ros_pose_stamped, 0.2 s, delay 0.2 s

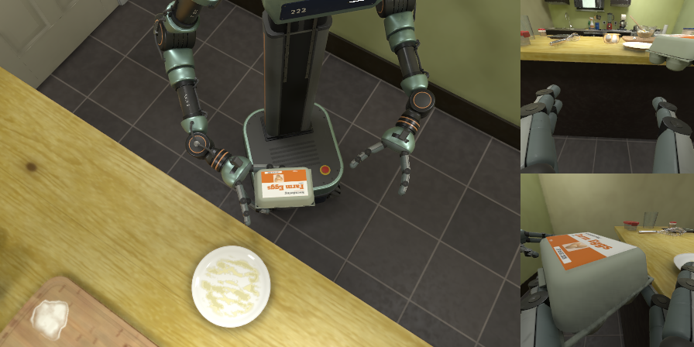R 440 -201 45, 71 69 -13, 70 -71 6, 126, tips 0 -87 140, 12 101 130, -12 40 152. L 439 100 19, 70 -67 -26, -70 -72 -2, 126, tips 0 75 145, 12 -74 147, -12 -74 147. Camera 782 -286 1099, -36 6 -93, 20 98 -1
right_pose: {position: {x: 0.4400, y: -0.2007, z: 0.0445}, orientation: {x: -0.687, y: -0.303, z: -0.618, w: 0.231}}
right_gripper: {position: 0.1261}
right_thumb: {thumb_x: 0.0000, thumb_y: -0.0867, thumb_z: 0.1399}
right_index: {index_x: 0.0115, index_y: 0.1013, index_z: 0.1304}
right_middle: {middle_x: -0.0115, middle_y: 0.0402, middle_z: 0.1522}
left_pose: {position: {x: 0.4393, y: 0.1004, z: 0.0190}, orientation: {x: 0.733, y: -0.304, z: 0.567, w: 0.220}}
left_gripper: {position: 0.1261}
left_thumb: {thumb_x: 0.0000, thumb_y: 0.0751, thumb_z: 0.1454}
left_index: {index_x: 0.0115, index_y: -0.0741, index_z: 0.1465}
left_middle: {middle_x: -0.0115, middle_y: -0.0741, middle_z: 0.1465}

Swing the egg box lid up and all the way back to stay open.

right_pose: {position: {x: 0.4607, y: -0.1108, z: 0.0205}, orientation: {x: -0.696, y: -0.290, z: -0.619, w: 0.219}}
right_gripper: {position: 0.1255}
right_thumb: {thumb_x: 0.0000, thumb_y: -0.0806, thumb_z: 0.1434}
right_index: {index_x: 0.0115, index_y: 0.1035, index_z: 0.1286}
right_middle: {middle_x: -0.0115, middle_y: 0.0164, middle_z: 0.1492}
left_pose: {position: {x: 0.4391, y: 0.1009, z: 0.0190}, orientation: {x: 0.733, y: -0.304, z: 0.568, w: 0.220}}
